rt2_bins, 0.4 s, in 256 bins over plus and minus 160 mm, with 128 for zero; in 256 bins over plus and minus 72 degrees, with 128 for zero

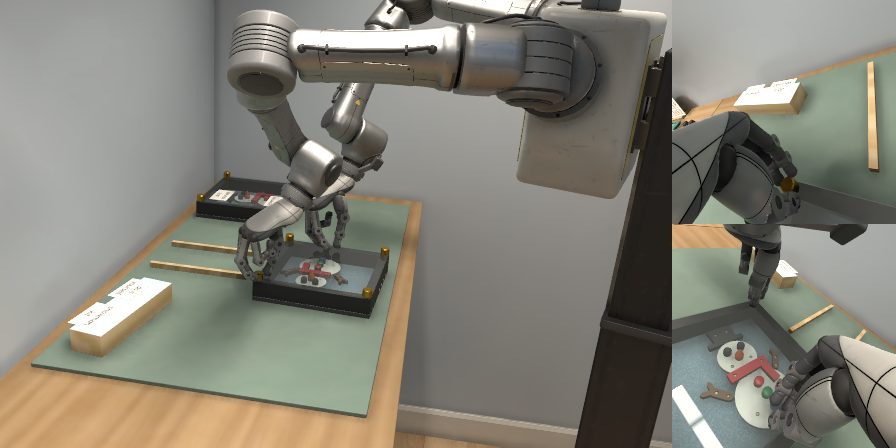R 509 15 70, -25 5 -97, 73 66 -15, 5, tips 17 40 134, 25 61 135, 7 62 135, -11 43 72. L 553 221 68, 0 -1 -100, -51 -86 1, 15, tips 16 -35 133, 26 -67 136, 7 -67 135, -11 -44 62. Base. Camera -134 1256 635, 43 -83 -35, -88 -48 6

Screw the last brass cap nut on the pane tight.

0 128 128 128 128 128 128 221 128 128 128 128 128 128 128 128 128 128 128 128 128 128 127 129 128 165 207 128 128 128 128 128 128 128 127 128 128 129 131 128 128 128
